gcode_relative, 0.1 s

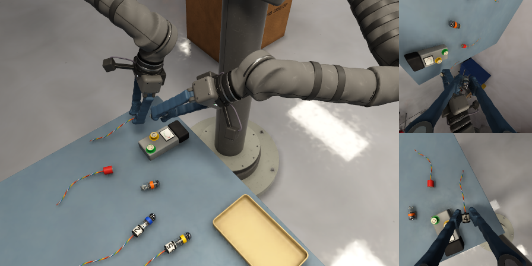R 520 -20 64, 28 -15 -95, -55 -83 -3, 18. L 546 98 176, 43 -73 -53, 66 -15 74, 17. Camera 915 471 786, -49 -35 -80, -58 81 0

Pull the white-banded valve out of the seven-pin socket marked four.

T1 G91 G1 X0.2 Y-0.3 Z-9.4 A-0.1 B-0.1 C0.3 S9.8
T2 G91 G1 X0.0 Y0.0 Z0.0 A0.0 B0.0 C0.0 S0.0
